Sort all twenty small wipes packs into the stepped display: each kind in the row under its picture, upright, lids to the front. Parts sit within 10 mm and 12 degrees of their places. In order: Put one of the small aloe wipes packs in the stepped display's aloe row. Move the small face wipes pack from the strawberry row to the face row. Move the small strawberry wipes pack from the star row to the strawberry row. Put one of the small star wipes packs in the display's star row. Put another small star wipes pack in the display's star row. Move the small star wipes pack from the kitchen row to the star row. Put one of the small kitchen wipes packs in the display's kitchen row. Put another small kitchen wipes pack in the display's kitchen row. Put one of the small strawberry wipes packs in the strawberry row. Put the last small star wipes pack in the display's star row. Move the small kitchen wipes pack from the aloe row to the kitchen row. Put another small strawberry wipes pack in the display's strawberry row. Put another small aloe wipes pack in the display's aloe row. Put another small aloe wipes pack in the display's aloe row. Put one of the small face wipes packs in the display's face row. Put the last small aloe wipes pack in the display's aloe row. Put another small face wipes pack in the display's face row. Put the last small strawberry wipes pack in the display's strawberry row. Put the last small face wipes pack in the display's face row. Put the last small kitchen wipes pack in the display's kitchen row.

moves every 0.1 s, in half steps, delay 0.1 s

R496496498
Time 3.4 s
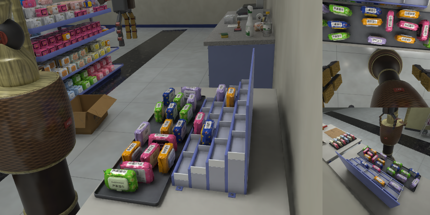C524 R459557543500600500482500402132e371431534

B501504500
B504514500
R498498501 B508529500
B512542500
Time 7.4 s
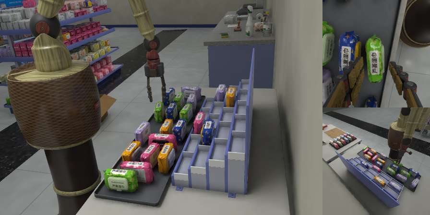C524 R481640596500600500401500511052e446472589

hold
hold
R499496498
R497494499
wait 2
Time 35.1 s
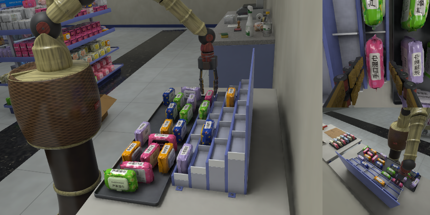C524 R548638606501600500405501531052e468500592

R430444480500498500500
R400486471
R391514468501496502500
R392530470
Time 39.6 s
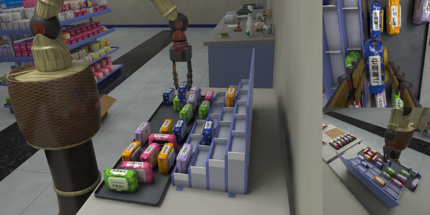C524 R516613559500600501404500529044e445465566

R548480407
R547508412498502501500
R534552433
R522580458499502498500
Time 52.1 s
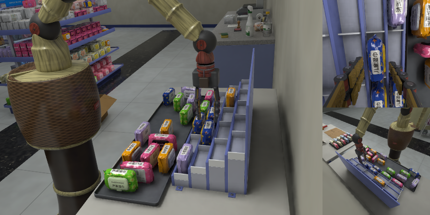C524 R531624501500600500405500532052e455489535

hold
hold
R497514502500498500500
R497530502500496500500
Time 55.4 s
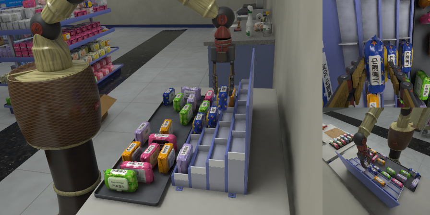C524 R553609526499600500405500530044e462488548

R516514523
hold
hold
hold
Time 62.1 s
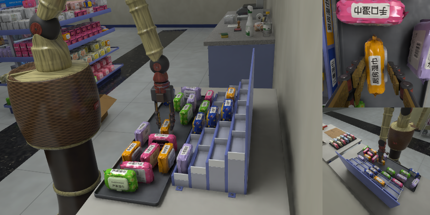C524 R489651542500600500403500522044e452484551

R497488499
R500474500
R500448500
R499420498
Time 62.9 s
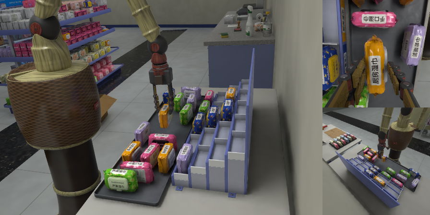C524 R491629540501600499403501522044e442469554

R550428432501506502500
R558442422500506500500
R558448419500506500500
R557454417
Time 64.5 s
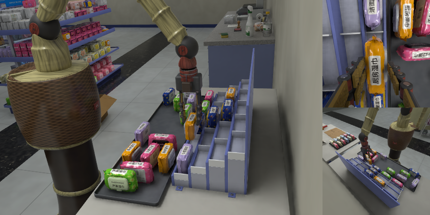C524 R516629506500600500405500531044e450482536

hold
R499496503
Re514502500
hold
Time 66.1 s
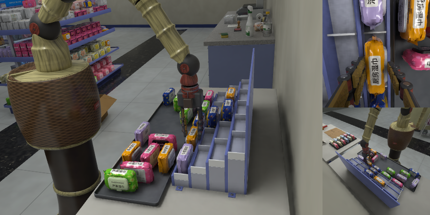C524 R516645506500600500405500531044e455493533

hold
hold
R498498501498500501508
hold
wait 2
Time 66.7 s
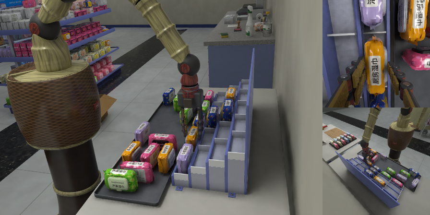C524 R516645506500600500405500531044e456494533

hold
hold
R498482501
R498460501
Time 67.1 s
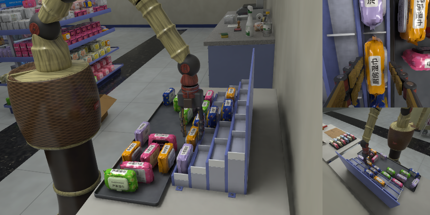C524 R516645506500600500405500531052e456494533

R497432502
R491410501
R470412499
R435436494500502500500
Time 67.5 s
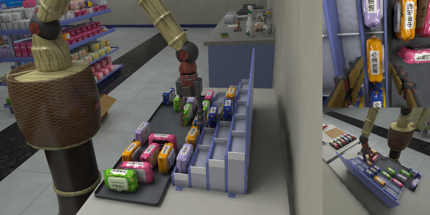C524 R516631506500600499405501531052e452485535

R403474489
R394504483500504500500
R391524485501504502500
R393530486501504502500
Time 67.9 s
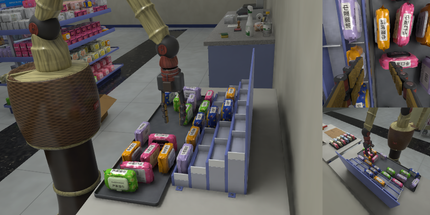C524 R497627503501600499405501533052e442474534

R393530486501504502500
R392530487500504500500
R390530488498504501500
R393528489498504501500
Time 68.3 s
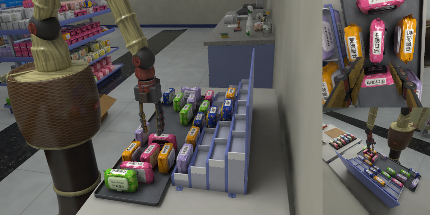C524 R472635499501600500407501536052e432472527

R404526491499504503500
R424520492
R451512495500502500500
R476504500
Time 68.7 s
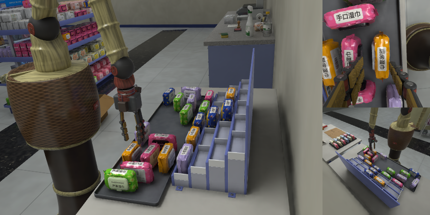C524 R457639497500600500407500537052e428473522

hold
hold
hold
hold
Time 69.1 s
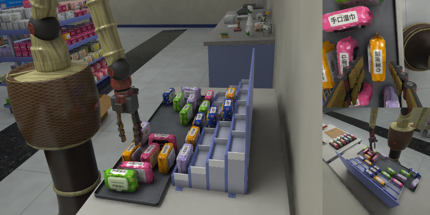C524 R455640497501600500407500538052e427473521

hold
R497494502
hold
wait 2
R497514502
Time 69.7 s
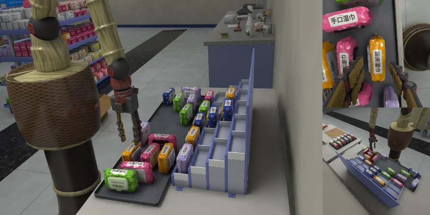C524 R455640497501600500407501538052e426473521

R497532502
R497542502
R500540500
R497532502
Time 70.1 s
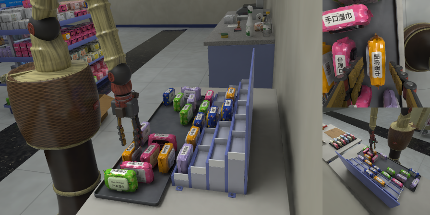C524 R455645497500600500407500538052e429477519

R496524505
R498510504
hold
hold
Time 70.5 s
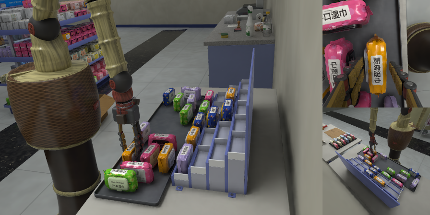C524 R455651497500600500407500538052e431482517

R498496501
R498496501500500500489
hold
Re515502494
hold
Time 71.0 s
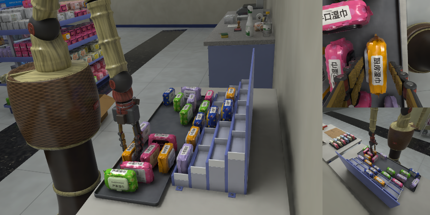C524 R455651497500600500407500538052e431482517

hold
hold
hold
hold
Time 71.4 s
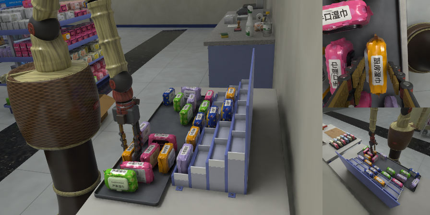C524 R455651497500600500407500538044e431482517

hold
R498488501
R498474501
R498442501
R499414503
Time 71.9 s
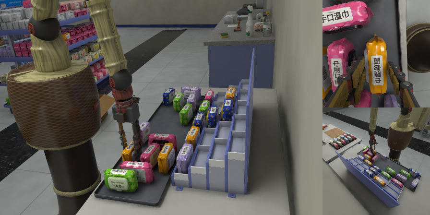C524 R455648497500600500407500538044e431480517

R501390502
R505386504500492500500
R528398502500464500500
R554422504499434503500
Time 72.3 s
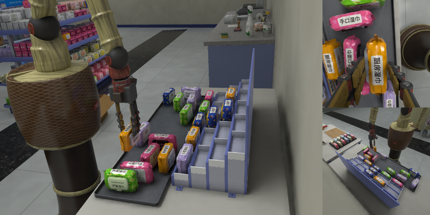C524 R457625498501600500404501529044e421462527

R574452505499414503500
R579474506500406500500
R577488506502404499500
R574492505500404500500
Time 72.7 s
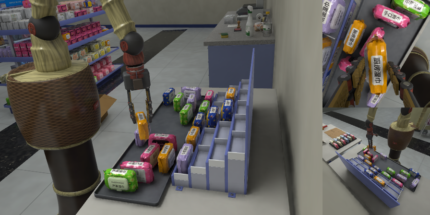C524 R471619498500600500404500473044e424461531

R574492505499406498500
R575494507499406498500
R575494507502406499500
R577496506502404499500
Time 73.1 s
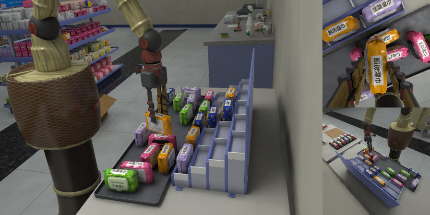C524 R489618499500600500449500414044e434466533

R577496506499404498500
R577496506499406498500
R575494507499406498500
R575494507501406497500
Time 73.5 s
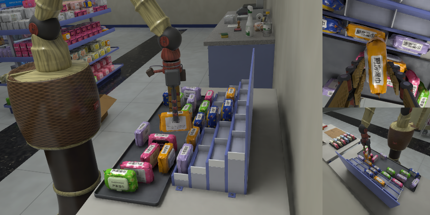C524 R505619500499600500515500401044e442472534

R577494506501404497500
R575496507499406498500
R574500505499406498500
R572502506499408498500
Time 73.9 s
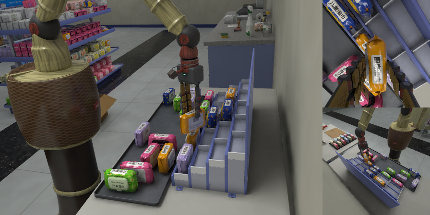C524 R519618501500600500567500426044e447477535

R561506504501422497500
R544510504499442498500
R521508503499468498500
hold
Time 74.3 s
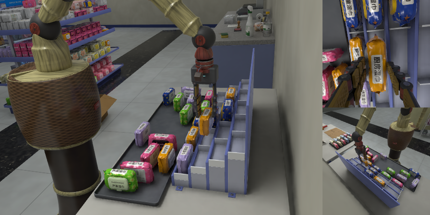C524 R531621502500600500595500468044e454486535

hold
hold
hold
hold
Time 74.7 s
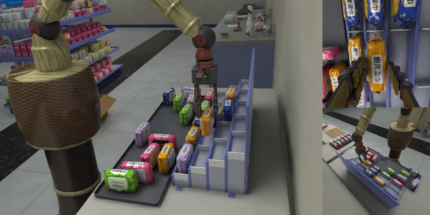C524 R531621502500600500595499470044e455486535

R499512503
R501528504500502500500
R498544504
R499544503
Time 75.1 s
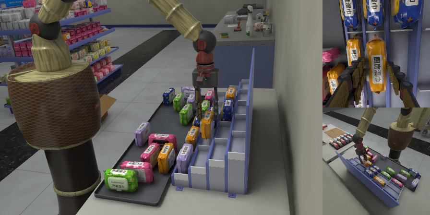C524 R531626502500600500595500469044e456489535

R497540502
R498528501
R497512502
R497502502
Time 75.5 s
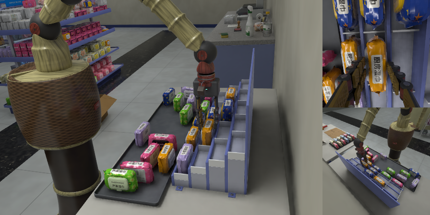C524 R531634502500600500595500469044e458495534

hold
hold
R498496501500500500510
R498496501500500500508
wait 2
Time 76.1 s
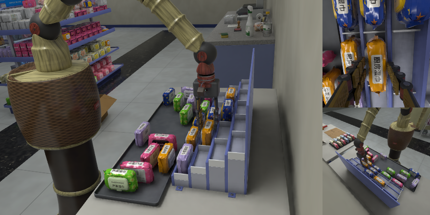C524 R532634502500600500595500469044e458495534

hold
hold
R497484502
R497464502
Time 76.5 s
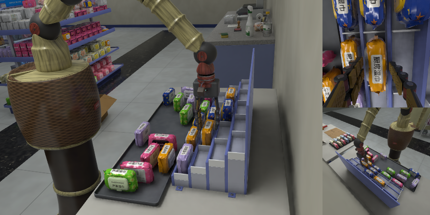C524 R532634502500600500595500469052e458495534

R491438501
R480420499
R457428493500502500500
R426464488500504500500
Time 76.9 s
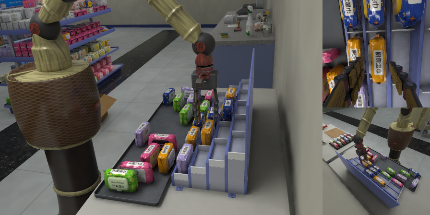C524 R530624502500600500595499469052e455487535

R402504485501506502500
R399528484501506502500
R403536482501506502500
R404540483500506500500
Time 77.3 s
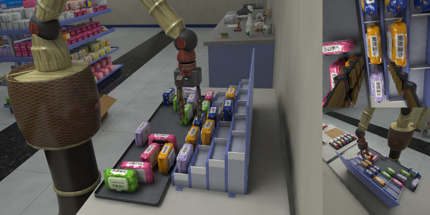C524 R513622499501600500594499466052e446478533

R402538485500506500500
R401538486498506501500
R401536486499506503500
R403536486
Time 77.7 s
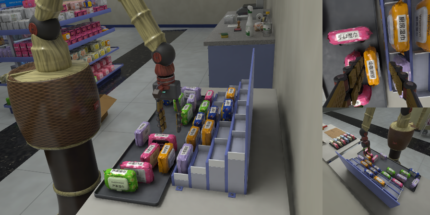C524 R493631495501600500592499461052e440477528

R413534487500504500500
R430526490500504500500
R455516494
R478506500
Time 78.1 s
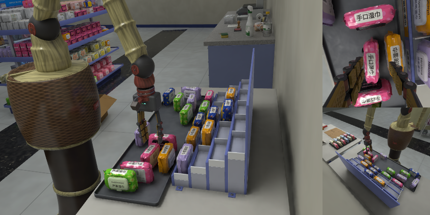C524 R475638491501600500591499459052e434477522

hold
hold
hold
R497512502498502501500
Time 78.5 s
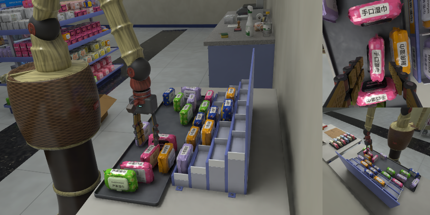C524 R473640491500600500591500458052e434478521

R497530502500504500500
R498542504500504500500
R499538503
R498532504
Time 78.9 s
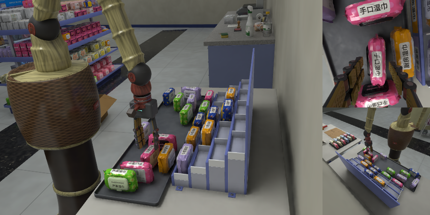C524 R473645491500600500590500456052e436482520

R498522504
R497512502
hold
hold
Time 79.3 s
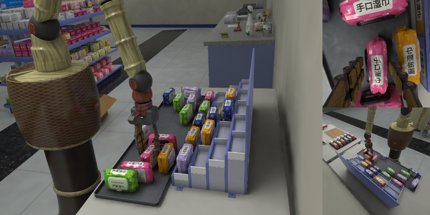C524 R473651491500600500590500456052e438487518

hold
R499496503500500500487
hold
hold
hold
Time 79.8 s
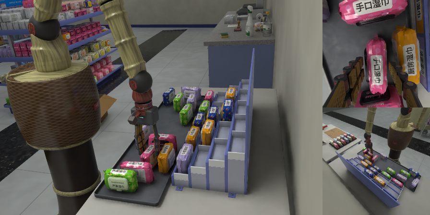C524 R473651491500600500590500456052e438487518

hold
hold
hold
hold
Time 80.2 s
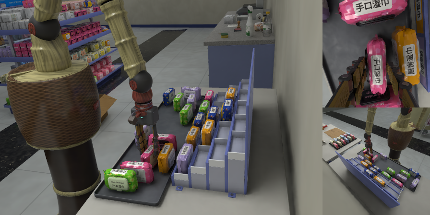C524 R473651491500600500590500456041e438487518

R498492501
R498484501
R498460501
R498430504
R498404504
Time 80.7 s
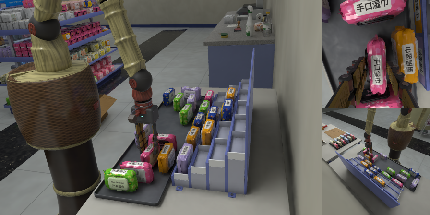C524 R473648491500600500590500456041e437484519

R499390503
R510390515
R529404536500498500500
R548430559
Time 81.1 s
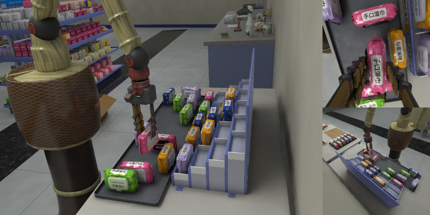C524 R473628492501600500590499456041e429469526

R563460578500496500500
R570480588
R571492590500496500500
R570494588
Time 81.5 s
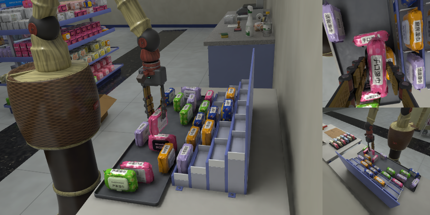C524 R485619507500600499591500458041e432464537

R570496588502496499500
R570496588
R570496588502496499500
R571496590
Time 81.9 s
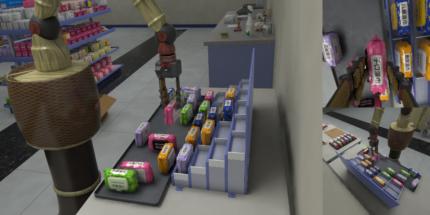C524 R500618524500600499592500460041e440466547

R570496588502496499500
R572496587
R570496585502496499500
R572496587
